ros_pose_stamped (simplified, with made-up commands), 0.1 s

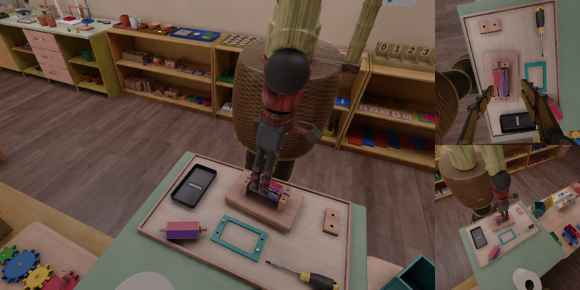R 425 84 849, 1 0 -100, 100 -6 1, 68. Camera 853 170 1312, -67 -36 -65, -47 88 0
pose: {position: {x: 0.4249, y: 0.0838, z: 0.8489}, orientation: {x: 0.728, y: 0.685, z: 0.004, w: 0.004}}
gripper: {position: 0.0676}

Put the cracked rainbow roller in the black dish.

pose: {position: {x: 0.4038, y: 0.0868, z: 0.8516}, orientation: {x: 0.732, y: 0.682, z: 0.000, w: -0.002}}
